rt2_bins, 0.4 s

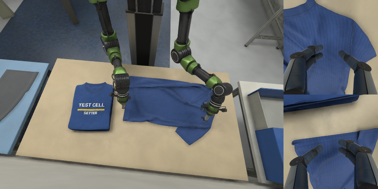R 464 -59 86, -19 -1 -98, -98 -2 19, 40, tips 0 -29 145, 12 28 147, -12 28 147. L 490 468 91, -1 0 -100, 99 -13 -1, 40, tips 0 29 146, 12 -28 147, -12 -28 146. Base. Camera 770 87 942, -39 -4 -92, -13 99 1

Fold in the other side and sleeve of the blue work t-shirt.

0 162 133 118 128 114 128 175 128 128 128 128 128 128 128 128 128 184 108 116 128 128 119 175 128 128 128 128 128 128 128 128 128 128 128 128
